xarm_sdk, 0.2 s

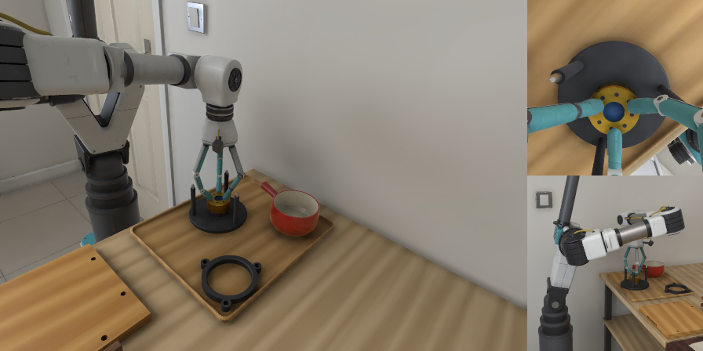R 429 140 74, 1 0 -100, -92 -38 0, 28, tips 0 -20 200, 18 11 200, -18 10 200. Camera 955 -234 518, -61 61 -51, 67 74 9
arm.set_servo_cartesian([428.7, 140.4, 74.2, -179.7, -0.4, -67.5])
arm.set_gripper_position(138)
arm.move_thumb(0.0, -20.3, 199.9)
arm.move_index(17.7, 10.8, 199.7)
arm.move_middle(-18.2, 9.9, 199.8)

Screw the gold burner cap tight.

arm.set_servo_cartesian([428.4, 140.3, 66.4, -179.8, -0.3, -53.0])
arm.set_gripper_position(137)
arm.move_thumb(0.0, -20.2, 200.4)
arm.move_index(17.4, 10.6, 199.6)
arm.move_middle(-17.8, 9.8, 199.8)
